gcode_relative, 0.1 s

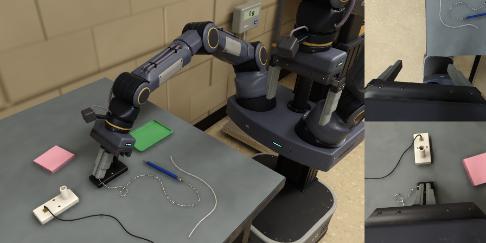R 776 -64 30, 55 4 -84, 10 -99 2, 4. L 472 244 255, 0 0 -100, 0 -100 0, 110. Camera 971 499 585, -52 -63 -58, -77 64 -1

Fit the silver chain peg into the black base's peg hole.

T1 G91 G1 X0.0 Y0.0 Z-2.8 A0.0 B0.0 C0.0 S0.5
